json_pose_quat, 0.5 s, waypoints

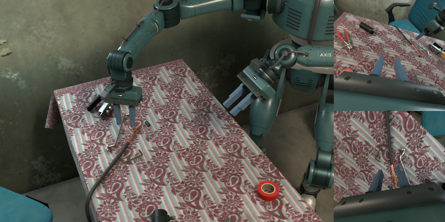R 570 -488 103, 14 6 -99, 10 -99 -5, 36. L 519 -161 211, 53 -56 -63, -71 -70 3, 30. Camera 1473 58 967, -72 -32 -62, -38 92 -3
{"right": {"position": [0.570, -0.488, 0.103], "rotation": [0.027, -0.996, -0.049, -0.074], "gripper": 0.036}, "left": {"position": [0.519, -0.161, 0.211], "rotation": [0.177, 0.836, -0.341, 0.391], "gripper": 0.030}}

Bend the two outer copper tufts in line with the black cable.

{"done": true}
